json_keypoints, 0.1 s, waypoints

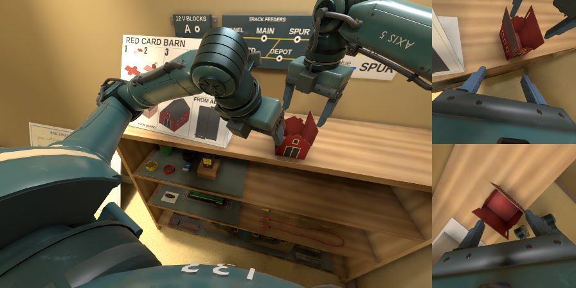R 535 81 126, 17 0 -99, -29 -96 -4, 88. L 405 139 113, 59 -16 -79, -12 -99 10, 77. Base. Camera 99 49 331, 63 44 -64, 57 -82 0
{"right": {"points": [515.3, 81.9, 244.2, 550.9, 133.0, 128.3, 519.5, 29.8, 123.4]}, "left": {"points": [334.3, 158.1, 207.5, 399.3, 91.6, 117.6, 411.0, 187.0, 107.4]}, "base": [0.0, 0.0, 0.000]}

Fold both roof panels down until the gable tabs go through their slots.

{"right": {"points": [516.3, 78.9, 242.8, 536.5, 142.9, 127.2, 549.2, 25.9, 124.6]}, "left": {"points": [334.7, 158.0, 207.6, 399.6, 87.5, 118.3, 412.1, 191.4, 107.4]}, "base": [0.2, 0.5, 0.000]}
